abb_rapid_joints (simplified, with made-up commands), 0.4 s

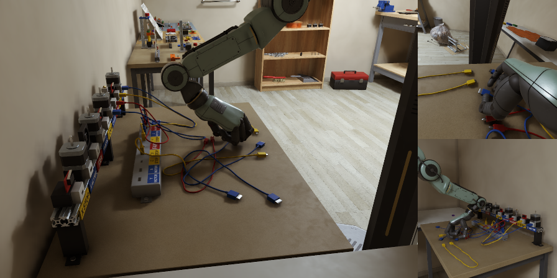R joints -57 36 30 8 -108 -134, 303 328 6, 11 -37 -92, -95 -30 1, 12, tips 22 35 129, 23 78 131, 8 53 89, -13 49 80. Torso joints 779. Base. Camera -262 1023 434, 62 -65 -43, -73 -69 -1
MoveAbsJ [-56.6,35.6,29.7,8.4,-107.6,-134.0], v10, fine, tool0;
g_MoveTo 11.9;
Set_thumb [22.2,34.6,128.6];
Set_index [23.2,78.4,130.7];
Set_middle [8.1,52.7,89.3];
Set_ring [-13.4,48.7,79.9];
Set_torso [778.9];
Set_base [0.0,0.0,0.0];

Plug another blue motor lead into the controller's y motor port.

MoveAbsJ [-57.2,33.8,32.7,8.8,-108.6,-133.3], v30, fine, tool0;
g_MoveTo 12.1;
Set_thumb [22.2,34.9,128.7];
Set_index [23.0,78.5,130.6];
Set_middle [7.8,52.7,88.6];
Set_ring [-13.4,48.7,80.0];
